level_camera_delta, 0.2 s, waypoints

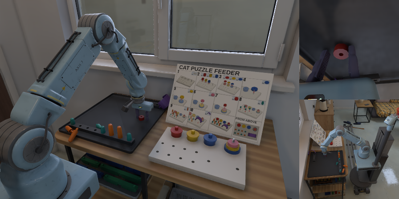R -73 513 859, 0 100 0, -90 0 44, 43. Base. Camera 532, -1 44 90, 100 3 0

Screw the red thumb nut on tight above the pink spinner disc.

R500500500500500500460 B500500500
